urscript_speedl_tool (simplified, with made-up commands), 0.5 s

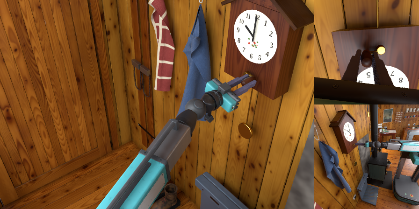R 321 724 1065, 80 -1 60, -59 -21 78, 27. Camera 2034, -2 61 79, 100 3 0

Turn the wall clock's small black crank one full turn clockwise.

speedl(in_tool([0.053, 0.011, 0.000, 0.01, 0.00, 1.33]), a=5)
rq_move(255)
